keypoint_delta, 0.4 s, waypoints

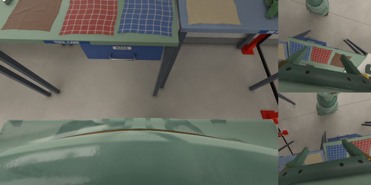R 129 105 283, 0 100 1, -100 0 0, 110. L -257 73 295, 0 99 10, -100 0 0, 110. Base. Head 0 69. Camera 1385, 0 93 36, 100 0 0

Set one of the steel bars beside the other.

R499500501501500500501501500 L499500501501501500501501500 B537558498 E500500
